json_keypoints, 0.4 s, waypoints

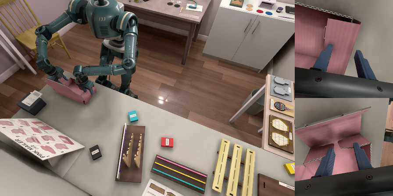R 507 -92 61, -17 13 -98, -98 -8 16, 40. L 495 131 68, 1 -3 -100, -9 100 -3, 47. Base. Camera 884 806 976, -49 -26 -83, -47 88 1
{"right": {"points": [527.3, -108.0, 178.1, 536.0, -89.8, 56.1, 477.2, -94.8, 65.8]}, "left": {"points": [494.4, 134.9, 187.9, 492.1, 164.9, 67.0, 498.1, 98.0, 69.0]}, "base": [0.0, 0.0, 0.000]}

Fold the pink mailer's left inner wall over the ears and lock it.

{"right": {"points": [526.1, -108.1, 172.0, 536.6, -90.1, 50.1, 477.3, -95.0, 59.0]}, "left": {"points": [496.8, 157.0, 175.4, 496.6, 158.0, 50.7, 501.9, 92.6, 68.7]}, "base": [-0.7, -0.4, 0.000]}
